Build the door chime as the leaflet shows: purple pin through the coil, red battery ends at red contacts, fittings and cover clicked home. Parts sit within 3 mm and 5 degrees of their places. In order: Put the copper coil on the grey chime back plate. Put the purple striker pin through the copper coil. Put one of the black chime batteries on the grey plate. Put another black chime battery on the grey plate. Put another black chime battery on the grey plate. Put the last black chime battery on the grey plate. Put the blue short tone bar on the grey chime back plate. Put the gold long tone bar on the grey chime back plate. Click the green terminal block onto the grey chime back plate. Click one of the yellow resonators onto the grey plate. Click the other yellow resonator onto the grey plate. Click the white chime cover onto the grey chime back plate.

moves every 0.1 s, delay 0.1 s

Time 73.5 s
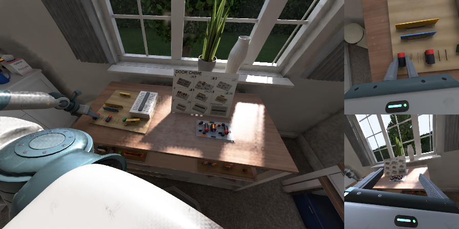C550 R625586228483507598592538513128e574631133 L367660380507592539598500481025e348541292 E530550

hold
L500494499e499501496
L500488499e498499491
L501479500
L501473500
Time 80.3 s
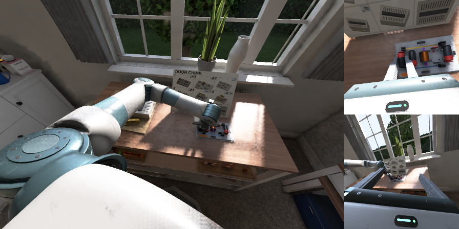C550 R625586227483507598591538513128e573631133 L547659357506592540599500486024e465590364 E530550

hold
hold
L498501500500500500514
L498501500500500500505
L500499500
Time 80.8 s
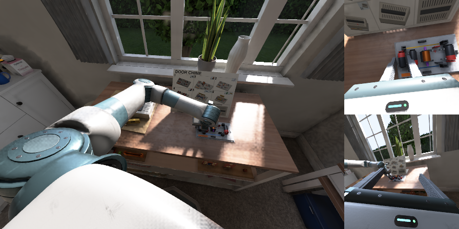C550 R625586227483507598591538513128e573631133 L546660357506592540599500486033e465590364 E530550

L500492500
L499482500
L497468500e500480507
L492459501
L476461505
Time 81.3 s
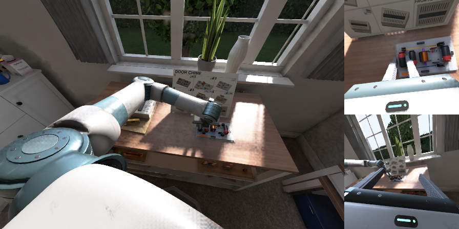C550 R625586227483507598591538513128e573631133 L546651357506592540599500486029e465585366 E530550

L458469510
L442480514499501501500
L434485516499501501513
L431488516e425484500
L430490516500501500500e423484494
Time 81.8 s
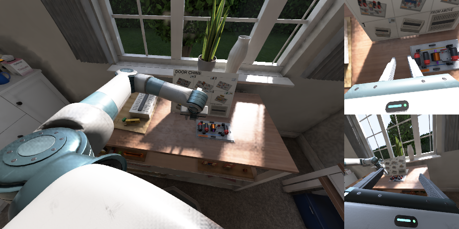C550 R625586227483507598591538513128e573631133 L521641363506592539599500485042e442578368 E530550

L430491515500501500500e421483489
L429492515e421483483
L429493514499501500500e420481477
L429495512
L429497510499501501500
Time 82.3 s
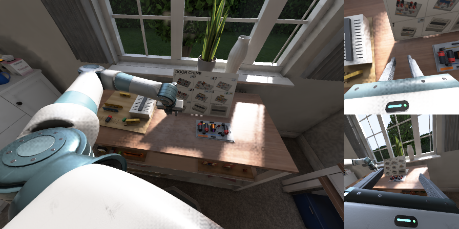C550 R625586227483507598591538513128e573631133 L495639369507592539599500483042e408571361 E530550

L428499509500501501500
L428501508
L428502507500501500500
L428503505
L428504504500502500500
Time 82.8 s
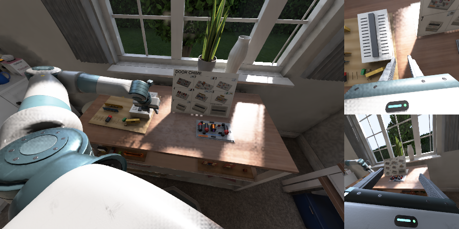C550 R625586228483507598591538513128e574631133 L465640373507592538598500482042e377563341 E530550

L429505504
L429506503
L429507502500501500500
L428508502e464476441
L428509501499501500500
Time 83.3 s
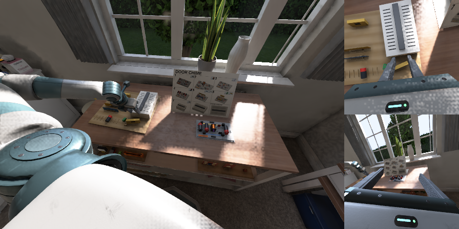C550 R625586228483507598591538513128e574631133 L432643375508592538598500480042e357552316 E530550

L429509501
L429510500500501501500
L430510500500501501500
L433510499
L438509499500501500500e492485469
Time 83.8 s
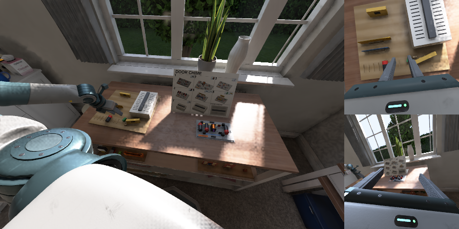C550 R625586228483507598591538513128e574631133 L406647375508593537598500478042e349544297 E530550

L449508499
L462505500
L478503500
hold
hold
